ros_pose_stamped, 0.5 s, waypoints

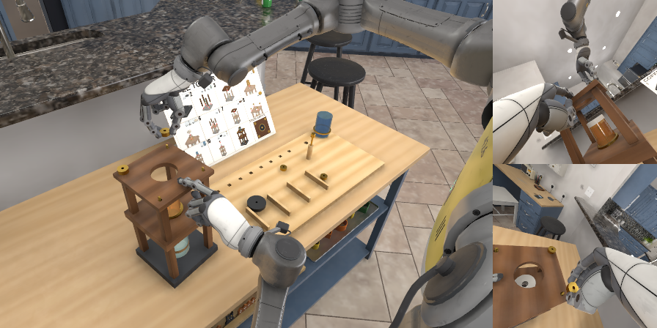R 718 2 354, 0 0 -100, 78 63 0, 15, tips 16 35 133, 26 66 135, 7 66 135, -12 47 60. L 569 90 251, 87 6 -49, -49 -4 -87, 0, tips 27 -85 102, 31 -118 131, 5 -44 70, -11 -40 63. Base. Camera 186 463 836, 42 -64 -65, -83 -56 2
right_pose: {position: {x: 0.7175, y: 0.0025, z: 0.3542}, orientation: {x: -0.432, y: -0.902, z: -0.001, w: 0.001}}
right_gripper: {position: 0.0149}
right_thumb: {thumb_x: 0.0161, thumb_y: 0.0350, thumb_z: 0.1334}
right_index: {index_x: 0.0258, index_y: 0.0661, index_z: 0.1352}
right_middle: {middle_x: 0.0070, middle_y: 0.0659, middle_z: 0.1352}
right_ring: {ring_x: -0.0116, ring_y: 0.0471, ring_z: 0.0600}
left_pose: {position: {x: 0.5692, y: 0.0903, z: 0.2510}, orientation: {x: -0.632, y: 0.587, z: -0.347, w: 0.367}}
left_gripper: {position: 0.0000}
left_thumb: {thumb_x: 0.0272, thumb_y: -0.0851, thumb_z: 0.1016}
left_index: {index_x: 0.0311, index_y: -0.1185, index_z: 0.1309}
left_middle: {middle_x: 0.0054, middle_y: -0.0435, middle_z: 0.0700}
left_ring: {ring_x: -0.0108, ring_y: -0.0403, ring_z: 0.0633}
base: {forward: 0.0000, left: 0.0000, turn_left: 0.000}

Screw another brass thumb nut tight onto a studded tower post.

right_pose: {position: {x: 0.7178, y: 0.0025, z: 0.3539}, orientation: {x: -0.433, y: -0.901, z: 0.000, w: 0.001}}
right_gripper: {position: 0.0000}
right_thumb: {thumb_x: 0.0151, thumb_y: 0.0546, thumb_z: 0.1263}
right_index: {index_x: 0.0236, index_y: 0.0561, index_z: 0.1312}
right_middle: {middle_x: 0.0061, middle_y: 0.0552, middle_z: 0.1304}
right_ring: {ring_x: -0.0111, ring_y: 0.0464, ring_z: 0.0601}
left_pose: {position: {x: 0.5697, y: 0.0907, z: 0.2464}, orientation: {x: -0.634, y: 0.592, z: -0.339, w: 0.365}}
left_thumb: {thumb_x: 0.0275, thumb_y: -0.0852, thumb_z: 0.1019}
left_index: {index_x: 0.0300, index_y: -0.1012, index_z: 0.1360}
left_middle: {middle_x: 0.0055, middle_y: -0.0434, middle_z: 0.0688}
left_ring: {ring_x: -0.0108, ring_y: -0.0403, ring_z: 0.0637}
base: {forward: -0.0001, left: 0.0001, turn_left: 0.000}
